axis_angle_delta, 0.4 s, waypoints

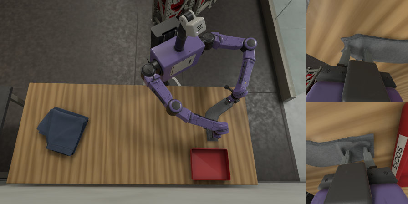R 626 -26 817, 0 0 -100, 82 -57 0, 39. L 491 241 819, 0 0 -100, -1 -100 0, 39. Base. Camera 590 -581 2274, -26 20 -94, 53 85 4

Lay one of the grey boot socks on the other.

right position: 0.5 -0.3 -0.1; rotation: -0.35 0.69 0.63 0.5; gripper: 4.6
left position: 0.1 0.6 0.0; rotation: 0.85 0.39 -0.36 0.1; gripper: 4.4
base: 0.0 0.0 0.0
